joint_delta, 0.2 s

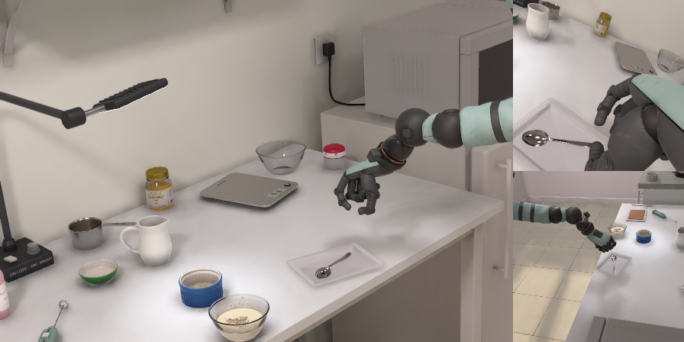R joints -20 -35 119 8 -46 24, 249 86 124, 2 25 -97, 99 -13 -1, 9, tips 15 29 109, 22 63 109, 5 43 74, -11 40 66, -27 37 59. Torso joints 514. Camera -849 1322 865, 70 -62 -36, -68 -73 -8

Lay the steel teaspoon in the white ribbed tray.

done
